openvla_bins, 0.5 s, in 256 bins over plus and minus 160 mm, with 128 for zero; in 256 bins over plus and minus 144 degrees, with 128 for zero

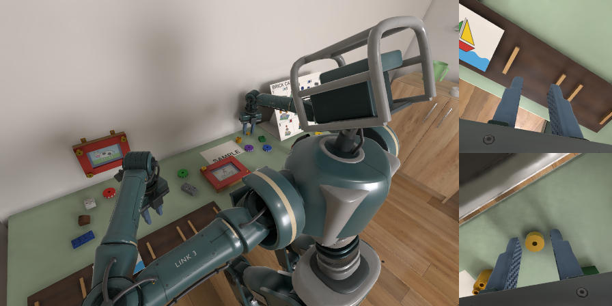R 104 -117 1264, -6 77 64, 94 -17 29, 35. L -230 189 688, -4 78 63, 59 -48 64, 31. Base. Camera 726, 5 -77 -64

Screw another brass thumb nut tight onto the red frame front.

128 130 129 128 128 128 43 128 128 128 128 128 128 71 128 128 128
